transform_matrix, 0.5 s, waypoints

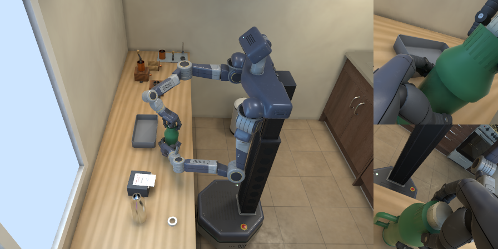R 454 -1 224, 0 1 -100, -97 23 0, 50, tips 16 15 125, 24 79 125, 6 79 125, -10 42 56, -22 42 51. L 455 6 108, -28 -90 -34, -95 30 0, 71, tips 15 -6 124, 24 -91 125, 5 -91 125, -10 -43 56, -22 -42 50. Base. Camera 415 1204 1346, -3 -74 -67, -100 1 3
right matrix: -0.226 -0.974 -0.002 0.454 -0.974 0.226 0.006 -0.001 -0.006 0.004 -1.000 0.224; gripper: 0.050; thumb: 0.016 0.015 0.125; index: 0.024 0.079 0.125; middle: 0.006 0.079 0.125; ring: -0.010 0.042 0.056; little: -0.022 0.042 0.051
left matrix: -0.103 -0.954 -0.283 0.455 -0.324 0.301 -0.897 0.006 0.941 -0.001 -0.340 0.108; gripper: 0.071; thumb: 0.015 -0.006 0.124; index: 0.024 -0.091 0.125; middle: 0.005 -0.091 0.125; ring: -0.010 -0.043 0.056; little: -0.022 -0.042 0.050
base: 0.000 0.000 0.000

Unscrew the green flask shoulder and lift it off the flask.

right matrix: -0.234 -0.972 0.006 0.453 -0.972 0.234 -0.005 -0.001 0.003 -0.007 -1.000 0.223; gripper: 0.055; thumb: 0.016 0.011 0.125; index: 0.024 0.082 0.125; middle: 0.006 0.083 0.125
left matrix: -0.102 -0.953 -0.284 0.455 -0.325 0.302 -0.896 0.006 0.940 0.001 -0.340 0.108; gripper: 0.056; thumb: 0.019 -0.049 0.115; index: 0.023 -0.069 0.124; middle: 0.004 -0.071 0.122; ring: -0.010 -0.043 0.055; little: -0.021 -0.041 0.051
